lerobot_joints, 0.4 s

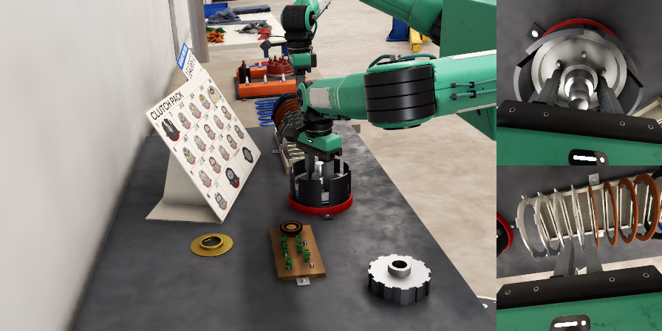R joints 122 49 -120 117 -73 77 -118, 505 -232 1046, -1 1 -100, -1 -100 -1, 16. L joints 94 27 -106 109 -91 76 -67, 507 60 916, -1 0 -100, 51 -86 0, 52. Torso joints 638. Camera 699 1196 1450, -2 -92 -39, -100 5 -7
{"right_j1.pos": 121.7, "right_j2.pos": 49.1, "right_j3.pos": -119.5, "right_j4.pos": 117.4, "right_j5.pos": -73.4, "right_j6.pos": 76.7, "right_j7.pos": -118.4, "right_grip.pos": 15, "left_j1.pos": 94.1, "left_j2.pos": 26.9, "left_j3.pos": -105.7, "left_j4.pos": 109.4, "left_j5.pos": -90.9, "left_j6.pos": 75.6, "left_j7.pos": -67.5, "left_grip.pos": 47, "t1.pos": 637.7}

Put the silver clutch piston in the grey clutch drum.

{"right_j1.pos": 121.7, "right_j2.pos": 49.0, "right_j3.pos": -119.5, "right_j4.pos": 117.4, "right_j5.pos": -73.4, "right_j6.pos": 76.7, "right_j7.pos": -118.5, "right_grip.pos": 15, "left_j1.pos": 94.0, "left_j2.pos": 26.8, "left_j3.pos": -105.7, "left_j4.pos": 109.1, "left_j5.pos": -90.9, "left_j6.pos": 75.7, "left_j7.pos": -67.7, "left_grip.pos": 61, "t1.pos": 637.8}
